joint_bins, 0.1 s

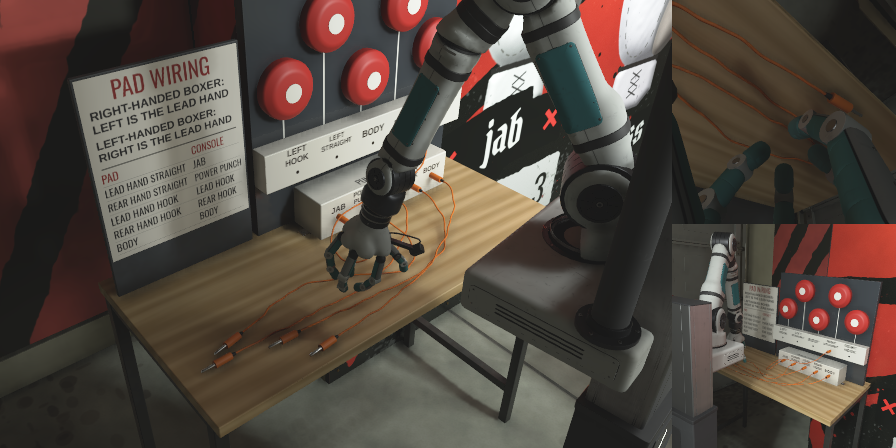R joints -23 22 137 30 7 -73, 431 177 113, 20 15 -97, 36 91 22, 104, tips 0 -119 127, 19 -6 147, 18 24 147, -18 25 147, -19 -6 147. Torso joints 761. Base. Camera -245 955 942, 56 -61 -56, -73 -68 1

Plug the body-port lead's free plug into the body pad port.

115 134 125 135 125 121 168 128 128 128 128 128 128 128 128 128 128 128 128 128 128 128 128 128 128 128
